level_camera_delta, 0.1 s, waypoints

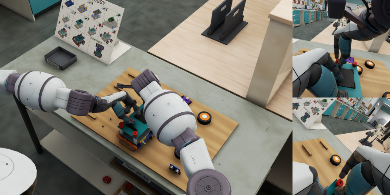R 6 1014 960, 1 100 7, 25 -7 97, 12, tips 22 35 153, 23 82 155, 8 54 92. L -52 1018 864, 63 75 -20, -32 3 -95, 15, tips 21 -34 153, 23 -83 155, 9 -54 93. Base. Camera 1905, 0 72 69, 100 0 0

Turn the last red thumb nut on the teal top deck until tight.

R500470500500500500513t499490501i499508500m500500500 L502513502499501503506t500500500i496489501m500500500 B500500500
